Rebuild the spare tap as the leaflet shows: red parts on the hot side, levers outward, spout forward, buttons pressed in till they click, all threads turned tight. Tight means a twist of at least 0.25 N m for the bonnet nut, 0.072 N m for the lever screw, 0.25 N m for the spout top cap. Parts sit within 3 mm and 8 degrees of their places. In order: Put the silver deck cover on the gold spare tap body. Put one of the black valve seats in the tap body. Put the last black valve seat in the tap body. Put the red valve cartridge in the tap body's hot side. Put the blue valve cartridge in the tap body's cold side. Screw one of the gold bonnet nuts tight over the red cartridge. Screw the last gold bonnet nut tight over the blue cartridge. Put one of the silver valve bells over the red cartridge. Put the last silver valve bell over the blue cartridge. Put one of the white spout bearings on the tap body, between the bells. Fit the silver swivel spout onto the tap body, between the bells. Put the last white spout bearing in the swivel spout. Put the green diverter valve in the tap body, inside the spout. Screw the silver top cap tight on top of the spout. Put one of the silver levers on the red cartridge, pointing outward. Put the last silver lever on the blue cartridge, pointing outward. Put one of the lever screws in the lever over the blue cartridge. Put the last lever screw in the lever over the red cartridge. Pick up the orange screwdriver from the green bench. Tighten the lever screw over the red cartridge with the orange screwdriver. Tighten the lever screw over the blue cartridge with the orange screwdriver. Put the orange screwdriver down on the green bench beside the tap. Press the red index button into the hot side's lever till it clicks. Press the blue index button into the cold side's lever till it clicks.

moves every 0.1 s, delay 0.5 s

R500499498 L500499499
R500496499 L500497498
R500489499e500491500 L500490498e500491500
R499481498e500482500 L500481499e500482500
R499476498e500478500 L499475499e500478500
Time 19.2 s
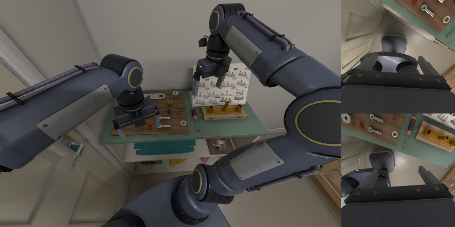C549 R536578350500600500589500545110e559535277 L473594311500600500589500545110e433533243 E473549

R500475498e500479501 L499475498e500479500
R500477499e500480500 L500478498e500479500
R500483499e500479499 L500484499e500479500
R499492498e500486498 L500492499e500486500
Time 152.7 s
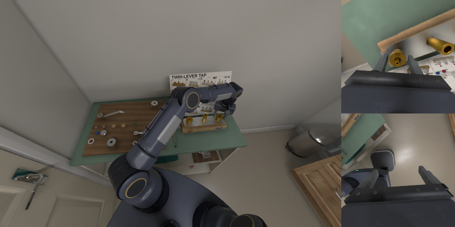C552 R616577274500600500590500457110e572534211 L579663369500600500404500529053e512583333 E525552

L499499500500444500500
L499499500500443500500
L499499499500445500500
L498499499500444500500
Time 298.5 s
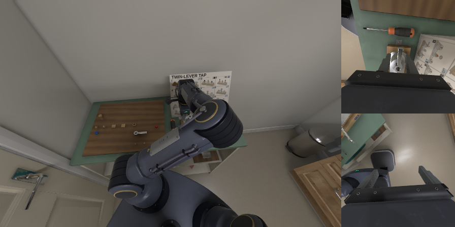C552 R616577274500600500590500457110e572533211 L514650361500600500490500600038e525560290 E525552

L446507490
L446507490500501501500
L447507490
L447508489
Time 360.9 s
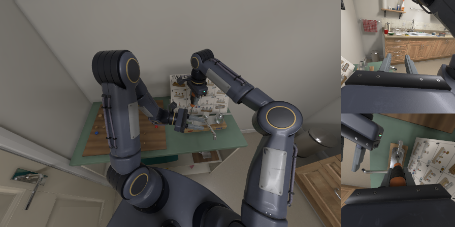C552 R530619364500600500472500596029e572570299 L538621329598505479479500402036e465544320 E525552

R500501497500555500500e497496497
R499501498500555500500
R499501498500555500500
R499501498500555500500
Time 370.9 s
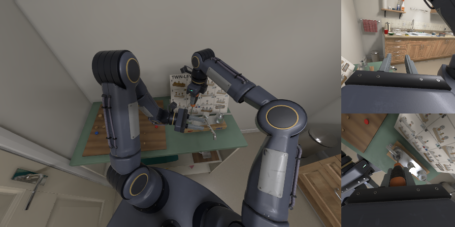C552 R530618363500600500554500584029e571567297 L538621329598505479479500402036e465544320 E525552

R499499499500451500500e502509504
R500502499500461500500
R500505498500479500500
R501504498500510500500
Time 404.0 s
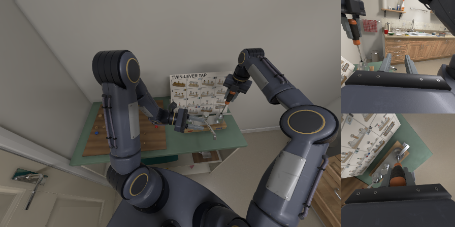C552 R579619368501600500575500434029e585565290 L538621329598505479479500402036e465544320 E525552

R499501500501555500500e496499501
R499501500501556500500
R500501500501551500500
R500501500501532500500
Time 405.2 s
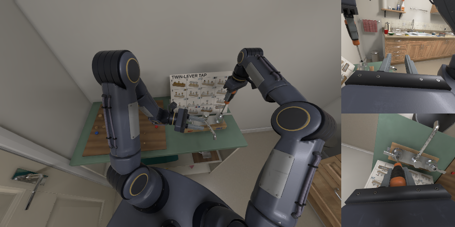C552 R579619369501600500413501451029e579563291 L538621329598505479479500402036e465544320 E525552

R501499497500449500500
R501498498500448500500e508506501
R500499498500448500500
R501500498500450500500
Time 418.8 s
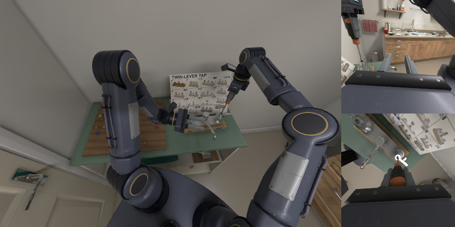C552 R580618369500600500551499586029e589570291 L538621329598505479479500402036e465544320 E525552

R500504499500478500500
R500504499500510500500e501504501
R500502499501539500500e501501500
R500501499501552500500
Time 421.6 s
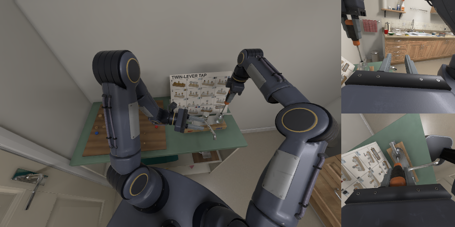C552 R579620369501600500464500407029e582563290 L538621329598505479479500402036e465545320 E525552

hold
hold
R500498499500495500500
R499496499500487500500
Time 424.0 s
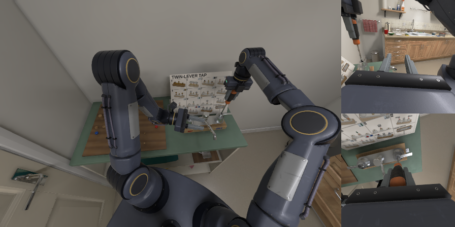C552 R580618368501600501600499497029e587567290 L538621329598505479479500402036e465544320 E525552

R499499499500448500500e503508504
R500499499500449500500
R500499500500448500500
R499499499500450499500
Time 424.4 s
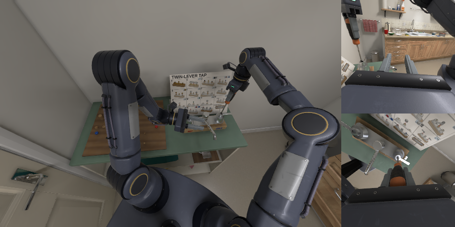C552 R580619369500600501567499574029e589569291 L538621329598505479479500402036e464544320 E525552

R498502499500463499500
R499504499500479500500
R500504499500510500500
R500502499501538500500e502500500
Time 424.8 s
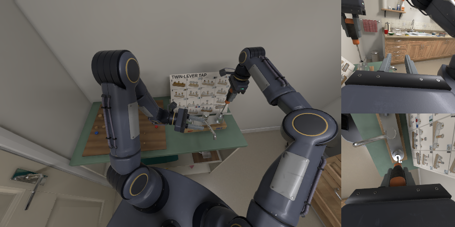C552 R580618369500600500497500600029e590571292 L538621329598505479479500402036e464544320 E525552

R501501499501553501500
R501501499501555501500
R500501499501556500500
R499501498501555499500
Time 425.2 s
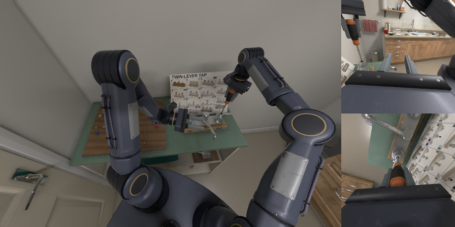C552 R580619369501600500445501583029e590572293 L538621329598505479479500402036e464544320 E525552

R500501498501555500500
R500501499501555500500e499499499
R500501499501554500500
R499501499501556500500
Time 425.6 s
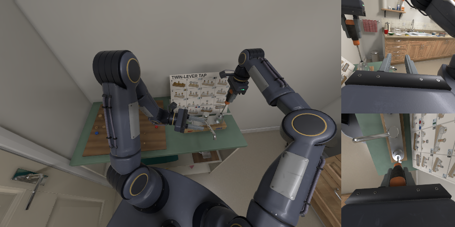C552 R580620369500600500497500600029e590572292 L538622329598505479479500402036e465545321 E525552

R499501499501555500500
R499501499501555500500
R499501499501556500500
R499502499501556500500
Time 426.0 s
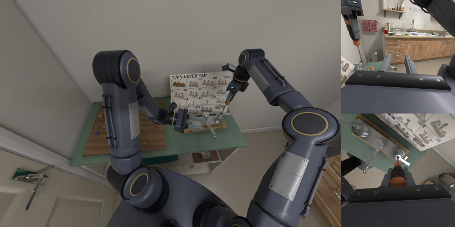C552 R580620369500600500570500571029e589569291 L538622329598505479479500402036e465545320 E525552

R499501499501555500500e497498500
R499501499501555500500
R499501499501555500500
R499502499501555500500
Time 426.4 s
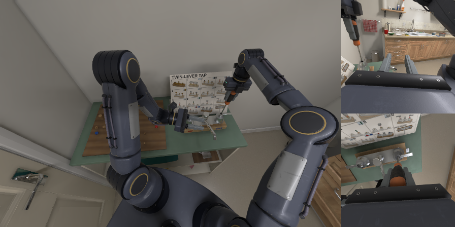C552 R580620368501600500599499488029e587567291 L538621329598505479479500402036e465544320 E525552

R499502500501555500500
R499501500500556500500
R500502500500556500500e495500502
R500502500501555500500
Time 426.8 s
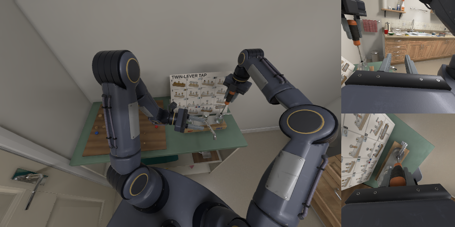C552 R579620368500600500560500420029e585565290 L538621329598505479479500402036e465544320 E525552

R500502499501555500500
R500502500501551500500
R500502500500534500500
hold
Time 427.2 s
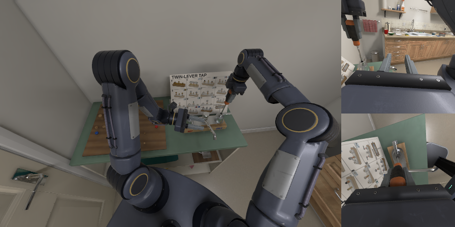C552 R579620369501600500483500401029e582563290 L538621329598505479479500402036e465544320 E525552

hold
R500501498501501500500
hold
R500502499
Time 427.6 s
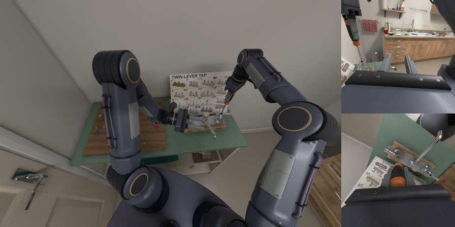C552 R579620369501600500418501442029e579562290 L538621329598505479479500402036e465544320 E525552

R500501499500499500500
R499498499500494500500
R499496499500487500500
R499495498500472500500
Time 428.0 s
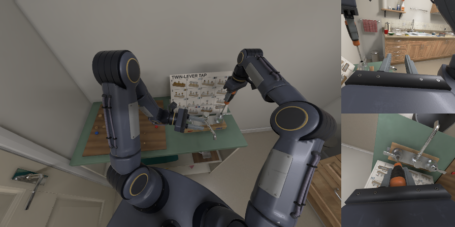C552 R579620369501600500412501452029e579562290 L538621329598505479479500402036e465544320 E525552

R500497498500457501500
R501499498500450500500e509506501
R501499498500450500500
R500499497500450500500
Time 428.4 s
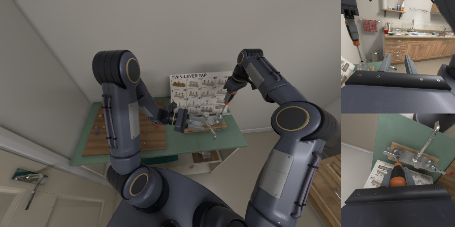C552 R579620369501600500413501450029e579562290 L538621329598505479479500402036e465544320 E525552

R500499497500449500500
R501499498500448500500
R501499498499447500500
R501499499499449500500
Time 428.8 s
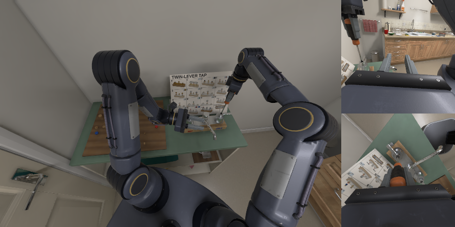C552 R579619369501600500455501411029e581563290 L538621329598505479479500402036e465544320 E525552

R500499499500449500500e507507502
R500499498500450500500
R501500498500448500500
R501500499500449500500
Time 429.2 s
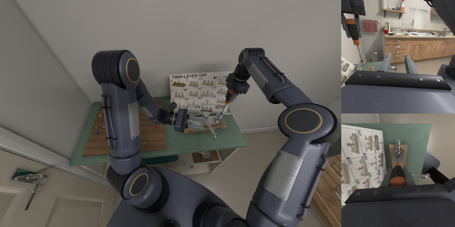C552 R579619368500600501520501402029e584564290 L538621329598505479479500402036e465544320 E525552

R501499500500449500500
R500499500500448499500
R500499499500449499500
R500499499500447500500e505508503
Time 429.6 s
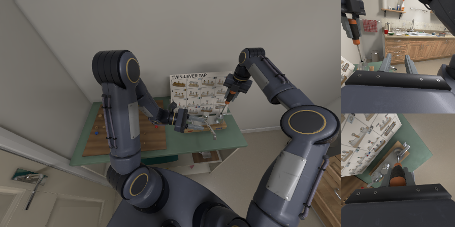C552 R579619368500600500588500452029e586566290 L538621329598505479479500402036e465544320 E525552

R501499500500448500500
R500500500500448500500
R499499499500448500500
R499499499500449500500
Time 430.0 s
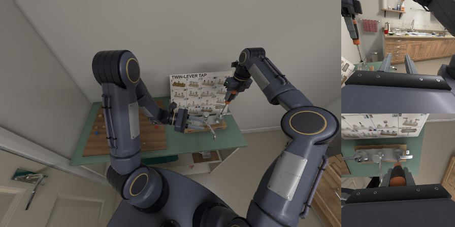C552 R580619369500600500597500525029e587567291 L538621329598505479479500402036e465544320 E525552

R499499499500449500500
R499499500500448500500e502507503
R500499499500450500500
R500502499500463499500
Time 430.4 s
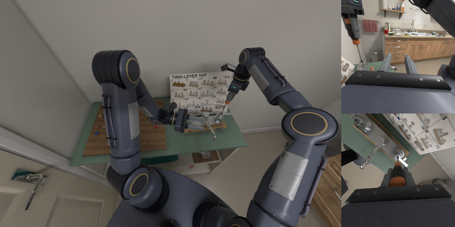C552 R580619369500600500551500586029e589570291 L538621329598505479479500402036e464544320 E525552

R499504499500476500500
R499503499500487500500
hold
hold
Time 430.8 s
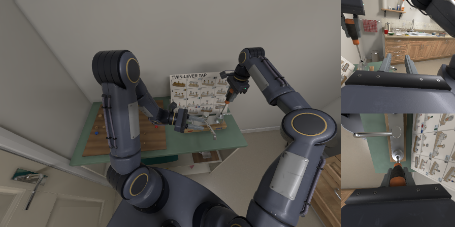C552 R580619369500600500477500597029e590572292 L538621329598505479479500402036e465544320 E525552

R500501499501523500500
R500501499501545500500e500500499
R500501499501555500500
R500501499501555500500
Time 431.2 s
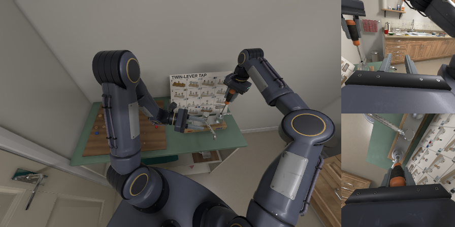C552 R580620369500600500440501580029e590573293 L538621329598505479479500402036e465545320 E525552

R500501498501555500500
R500501498501556500500
R500501498501556500500
R500501499501555500500e499498499
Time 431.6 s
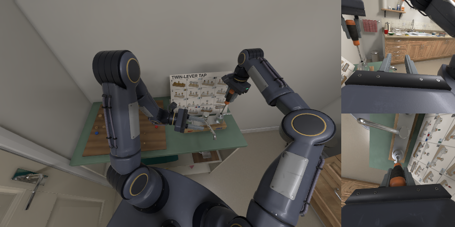C552 R580620369501600500468500595029e590572293 L538621329598505479479500402036e465544320 E525552

R500501499501556500500
R500501499501555500500
R499501498501555500500
R499501499501556500500
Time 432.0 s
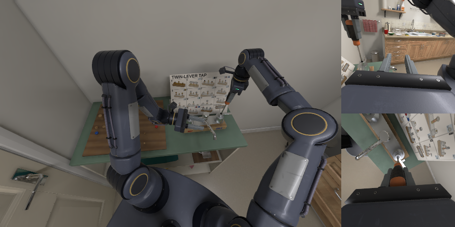C552 R580620369500600500546500589029e589570292 L538621329598505479479500402036e465544320 E525552

R499502499501556500500
R499502499500555500500e497499499
R499502499500556500500
R499502499501555500500
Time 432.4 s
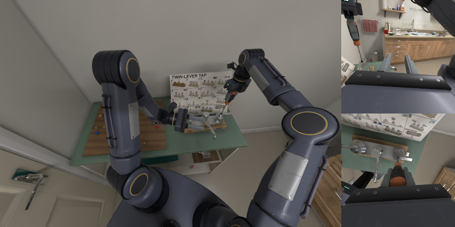C552 R580620369500600500596500528029e588568291 L538621329598505479479500402036e465544320 E525552

R499502499501555500500
R499502499500553500500
R499502500500542500500
R500499498500479500500
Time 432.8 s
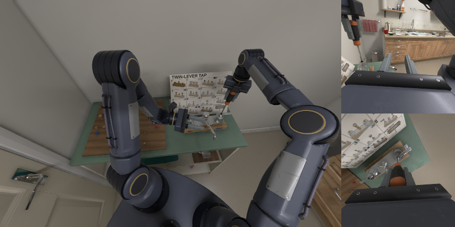C552 R580620368500600500586500449029e586566290 L538621329598505479479500402036e465544320 E525552

hold
hold
hold
hold
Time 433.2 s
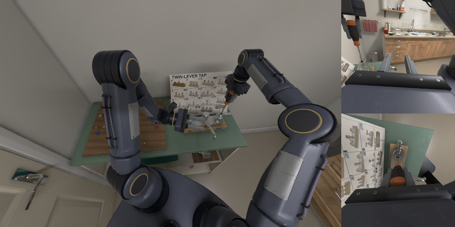C552 R579620369500600500524500403029e583564290 L538621329598505479479500402036e465544320 E525552

R500493499
R499486498
R494482492500497500500
R488483485500493500500
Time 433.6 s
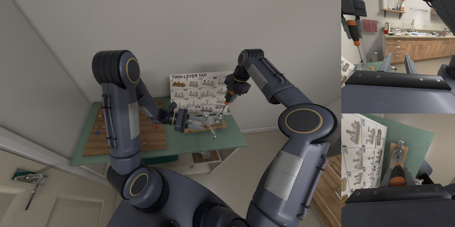C552 R579620368500600500542500409029e584564290 L538621329598505479479500402036e464544320 E525552

R479486474500486500500
R471490465500480500500e508478473
R466492459500475500500
R464493458499472500500
R464495458499471500500
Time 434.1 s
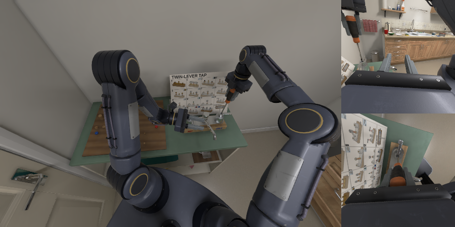C552 R578615367500600500543500410029e583562289 L538621329598505479479500402036e464544320 E525552

R464496459499471500500
R464495460499474501500
R463495463499476501500e500491485
R467496472500481500500
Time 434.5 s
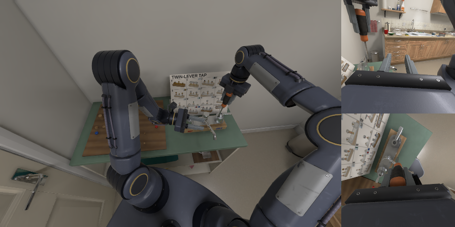C552 R569611356501600501562500422029e585553277 L538621329598505479479500402036e465544320 E525552

R473498481500487500500
R478499491
R484499498
R491499501
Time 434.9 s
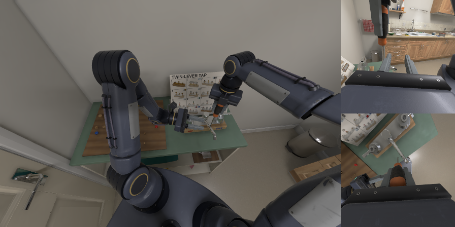C552 R551609337501600500591500459029e585545266 L538621329598505479479500402036e465544320 E525552

R498499500500500500500
hold
hold
R499499499500499500500
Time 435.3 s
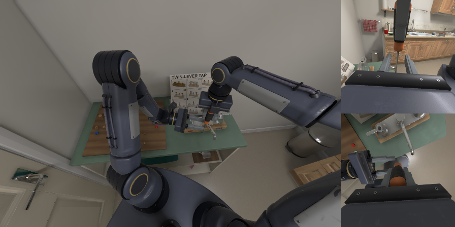C552 R540609329501600500598499478029e584543264 L538621329598505479479500402036e465545321 E525552

R498498499 L500499499500500500464
hold
hold
hold
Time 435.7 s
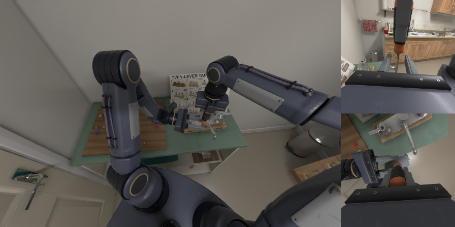C552 R537608329501600500598499478029e583544266 L538621329598505479479500402036e465545320 E525552

hold
hold
hold
hold
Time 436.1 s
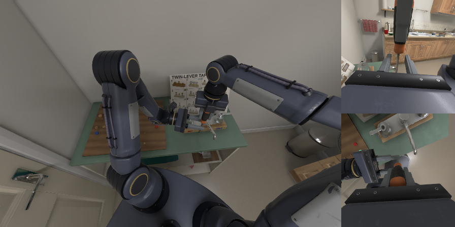C552 R536608329501600500598499479029e582544266 L538621329598505479479500402030e465544320 E525552

hold
hold
R500499499500500500524
hold
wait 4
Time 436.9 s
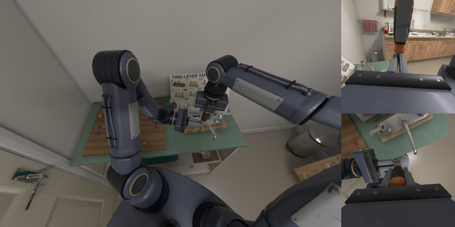C552 R536608329501600500598499479029e582544266 L538621329598505479479500402005e465544320 E525552

R499496498
R499489498
R500478499
R500467499
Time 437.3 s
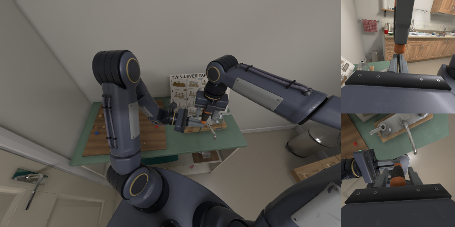C552 R537608329501600499598499479053e582544266 L538621329598505479479500402005e465544320 E525552

R500464499
R500468498
R500476499 L498500499501500503500
R500485499 L494502500502500507500
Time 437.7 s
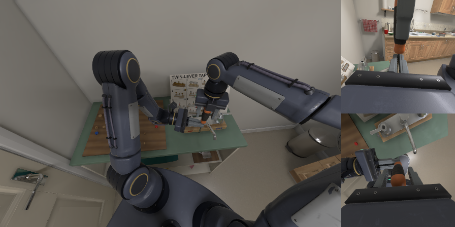C552 R536606329501600500598499479053e582544266 L538621329598505479479500402005e465544320 E525552

R503491497 L488504501503500514500
R508494494500501500500 L482506502505500523500
R517498488500503500500e511498487 L479507503506500529500
R529505481500505500500e518496474 L478507504507500532500
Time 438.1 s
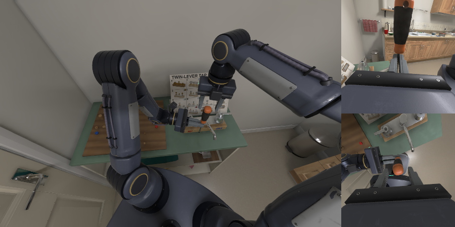C552 R536591329500600500598500479053e580542265 L538621329598506479479500402005e465544320 E525552

R538511476500506500500e519494463 L479508504507500532500
R542514473500508500500e515493458 L479508505507500532500
R543516472500509500500e511494456 L479508506507500532500
R542517473500509500500 L479507506507500532500
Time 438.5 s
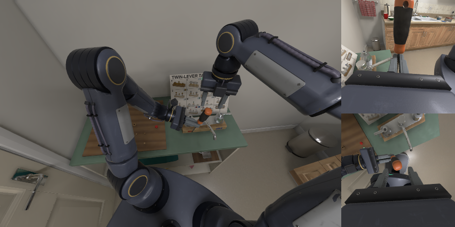C552 R538587328500600500598499479053e579541263 L534623329594526480479500402005e459539310 E525552

R543517473500510500500 L480507507505495529500
R543517472500510500500 L481506508503486523500
R542517472500510500500 L483507507501478515500
R541518473500510500500 L485507507500472510500
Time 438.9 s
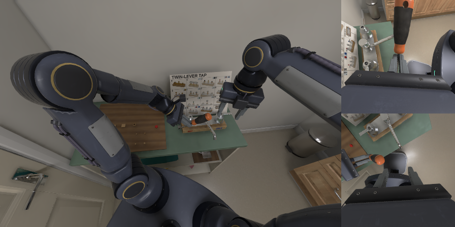C552 R555592318500600500595500468053e586539249 L523628333567573485478500402005e449533294 E525552

R541518473500509500500 L487508507499469507500
R542519473500509500500 L489509508499468506500
R539519475500508499500 L491510507498468506500e520497497
R534519478500507499500 L492512507497468506500
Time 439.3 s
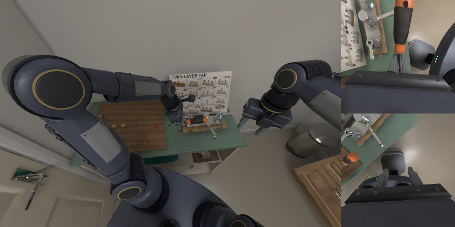C552 R571599308500600500590500456053e587536231 L515630336539592495488500401005e449532290 E525552

R526517482500505499500 L494513506496468506500
R515514489 L495514505496468505500
R507508495500501500500 L495515503496468504500
L495515502495468503500
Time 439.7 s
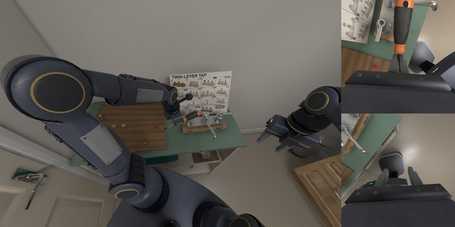C552 R592609295499600500582501442053e582535220 L510634340524596510537500407005e451532289 E525552

L496516501494468502500
L496517501494468502500
L497519501494468502500e536510507
R499500499 L498520500494469501500e533511510
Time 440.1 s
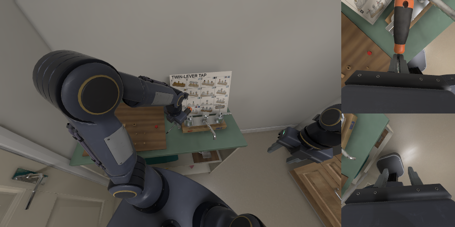C552 R601616289500600500578500438053e580535217 L507641343510599513576501435005e464531288 E525552

L498525500495475500500e528512516
L498532501497485499500
L497541501499493499500
L498546501500498500500
